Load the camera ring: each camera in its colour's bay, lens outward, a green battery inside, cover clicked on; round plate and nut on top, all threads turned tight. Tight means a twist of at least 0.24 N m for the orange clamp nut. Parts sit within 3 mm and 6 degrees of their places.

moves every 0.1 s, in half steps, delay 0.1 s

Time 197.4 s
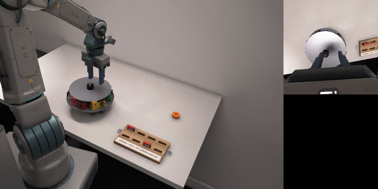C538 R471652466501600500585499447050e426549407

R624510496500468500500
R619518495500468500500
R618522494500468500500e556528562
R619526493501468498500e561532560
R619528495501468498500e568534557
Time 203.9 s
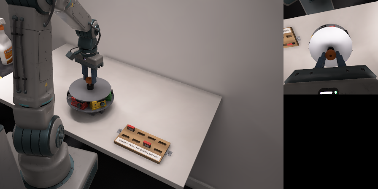C538 R459655467500600500414500552034e443544398

R500508500
R501508498
R500506500
hold
hold
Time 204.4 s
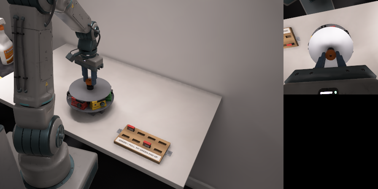C538 R459657467501600499414501552034e443545399

hold
R500504500
R500508500500506500500
R501506498500530500500
R499504497500558500500
R499504497500590500500
R499504497500612500500
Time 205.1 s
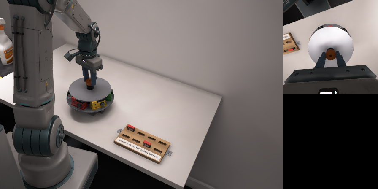C538 R459657467500600500431501572034e443545399

R499504497500624500500e485502505
R499504497500626500500
R498504499500624500500
R498504499500624500500
R500502500500626500500
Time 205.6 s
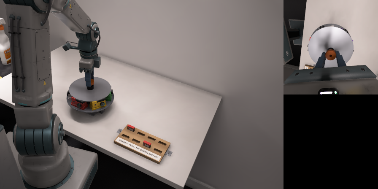C538 R459658467500600500528500596034e440545400

R500502500500626500500
R500500500500626500500
R500500500500626500500
R500500500500624500500e483500504
R500500500500624500500
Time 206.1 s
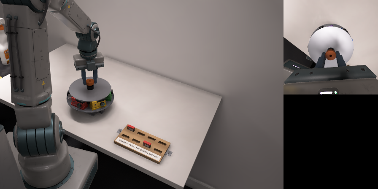C538 R459658467500600500598500519034e437545400

R501500498500624500500
R501500498500624500500
R501500498500622500500
R501500498500624500500
R501500498500624500500e475504506
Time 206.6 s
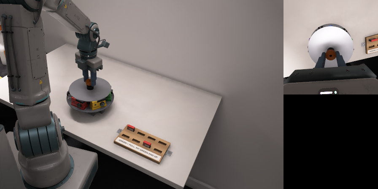C538 R459658467501600500564500423034e434545401

R501500498500624500500
R501500498500624500500
R501500498500624500500
R501500498500624500500
R501500498500624500500
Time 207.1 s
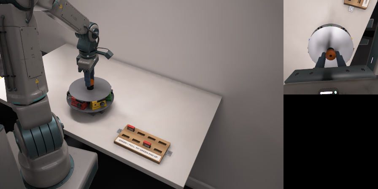C538 R459658467501600500452501412034e428547403

R501500498500624500500e456512513
R501500498500624500500
R501500498500624500500
R501500498500620500500
R501500498500598500500
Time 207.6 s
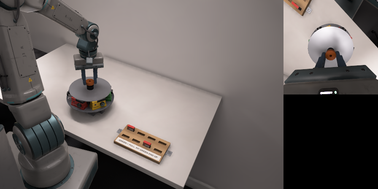C538 R459657467501600500401501490034e416551407

R501500498500572500500
R501500498500540500500
hold
hold
hold
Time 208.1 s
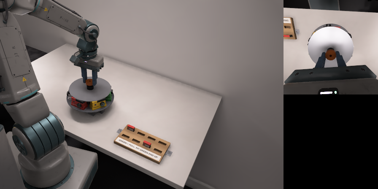C538 R459657467501600500406501533034e411553409

R501500498500500500513
hold
hold
hold
R498500499500484500500
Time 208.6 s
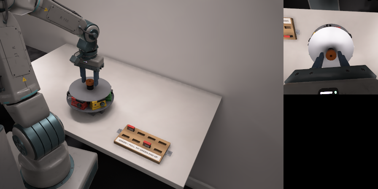C538 R460657467501600500406501533047e411553409

R498498499500456500500
R500498500500424500500
R502500501500400500500
R502500501500386500500
R500500500500380500500
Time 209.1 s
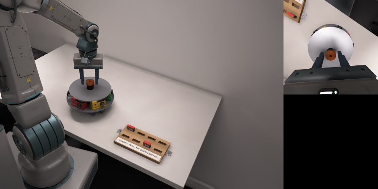C538 R459657467501600500409501458047e420549405

R500498500500380500500
R500500500500380500500
R500500500500380500500
R500500500500380500500
R500500500500380500500
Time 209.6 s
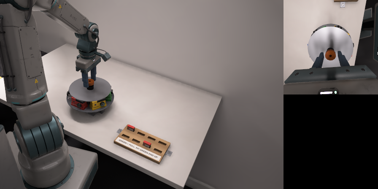C538 R459658467501600500481500402047e430546402

R500500500500380500500
R500500500500380500500
R500500500500380500500
R500500500498380499500
R500500500498380499500
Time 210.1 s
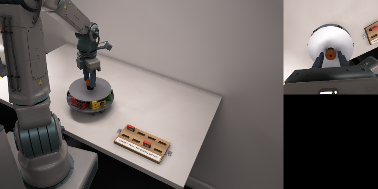C538 R459658467501600500582499443047e435545401

R500500500500380500500
R500500500499380502500
R500500500499380502500
R500500500500380500500
R500500500500380500500
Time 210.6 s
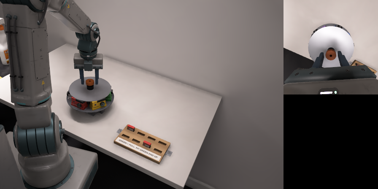C538 R459658467500600500594500533047e439545400

R501498498500380500500e504500498
R500498500500380500500
R500500500500380500500
R500500500500380500500
R500500500502380501500
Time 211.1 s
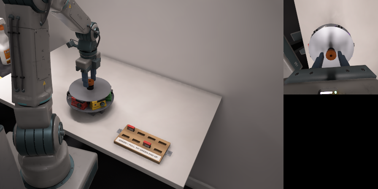C538 R459658467500600499519501598047e440545400

R500500500502380501500
R500500500500380500500
R500500500500380500500
R500500500500380500500
R501500498500398500500
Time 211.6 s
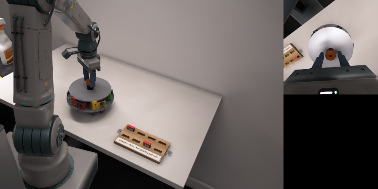C538 R459658467500600499424500565047e443545399

R500500500500430500500
R500500500500456500478
R500498500502476501500e512500496
hold
hold
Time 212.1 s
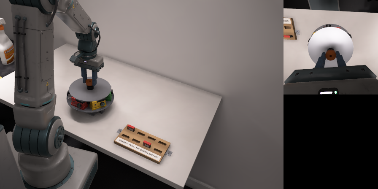C538 R459658467500600499405501532034e445545399

R500498500500502500500
R500500500500524500500
R500500500500554500500
R500500500500584500500
R500500500500604500500
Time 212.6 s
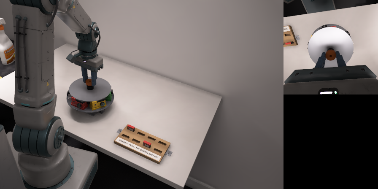C538 R459658467500600499421501561034e444545399

R500500500500616500500
R500500500500620500500
R500500500500620500500
R501500498500620500500
R501500498500618500500
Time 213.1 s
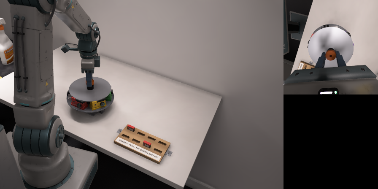C538 R459658467500600500511500599034e443545399

R501500498500618500500
R501500498500620500500
R501500498500620500500
R501500498500620500500
R501500498500620500500e485500502
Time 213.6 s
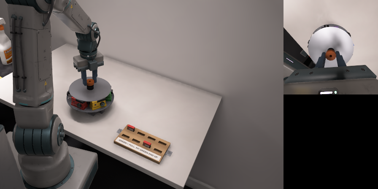C538 R459658467500600500591500541034e441545399

R499500497500620500500
R499500497500618500500
R499500497500618500500
R499500497500620500500
R499500497500620500500
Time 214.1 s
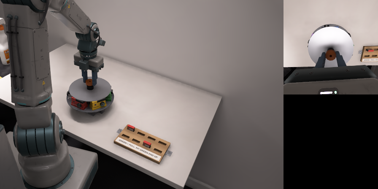C538 R459658467501600500582499442034e438545400

R499500497500620500500
R499500497500618500500
R499500497500618500500
R499500497500620500500e481502504
R498500499500620500500
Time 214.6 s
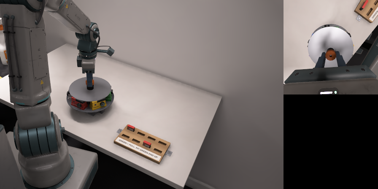C538 R459658467501600500481500402034e435545401

R498500499500620500500
R498500499502618501500
R498500499500618500500
R500500500500620500500
R500500500501620498500
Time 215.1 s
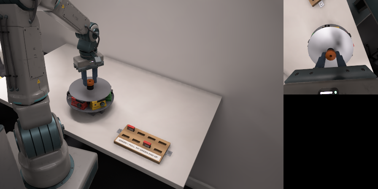C538 R459658467501600499406501466034e431546402

R500500500501618498500e468508506
R500500500500600500500
R500500500500578500500e459512512
R500500500501546498500
hold
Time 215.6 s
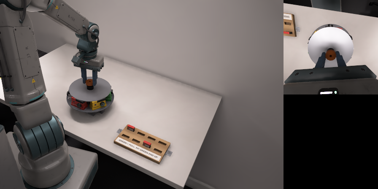C538 R459658467501600500405501532034e423548405

hold
hold
R500500500500500500513
hold
hold
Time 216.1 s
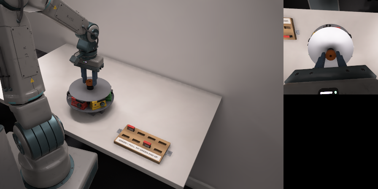C538 R459658467501600500406501533047e422548405

hold
R500500500500488500500
R500500500500462500500
R502500501500432500500
R502498501500404500500
